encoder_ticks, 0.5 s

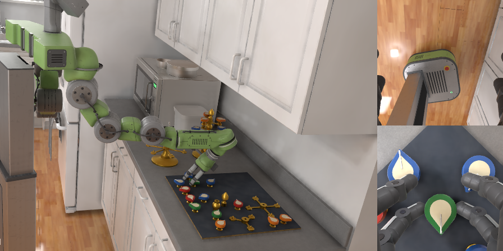R joints 24 36 40 17 86 -157 17, 545 -323 44, -26 42 -87, 85 52 0, 46, tips 18 -31 146, 18 31 146, -18 25 146, -18 -25 147. L joints 76 -38 86 62 123 144 -145, 164 532 35, 0 0 -100, 98 -21 0, 126, tips 18 74 147, 18 -74 147, -18 -74 147, -18 74 147. Torso joints 763. Base. Camera -496 -1610 893, 57 74 -35, 81 -57 13
2318,2455,2504,2236,3031,262,2244,46,18,-31,146,18,31,146,-18,25,146,-18,-25,147,2917,1616,3032,2757,3452,3683,399,126,18,74,147,18,-74,147,-18,-74,147,-18,74,147,763,0,0,2048

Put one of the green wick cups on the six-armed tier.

2317,2435,2606,2168,3059,244,2290,46,18,-31,146,18,31,146,-18,7,139,-18,-7,140,2917,1616,3032,2757,3452,3683,398,126,18,74,147,18,-74,147,-18,-74,147,-18,74,147,763,0,0,2048
